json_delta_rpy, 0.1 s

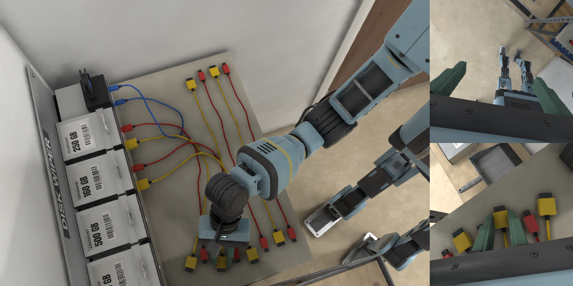R 529 -225 18, 41 40 -82, 70 -71 0, 23. L 293 199 384, 0 0 -100, 0 -100 0, 110. Camera 599 -167 1030, -23 -27 -93, -75 66 0

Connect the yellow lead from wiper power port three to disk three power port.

{"right": {"position": {"x": -0.8, "y": -3.3, "z": 11.6}, "rotation": {"roll": 0.0, "pitch": 0.0, "yaw": -1.0}, "grip": 0.00}}
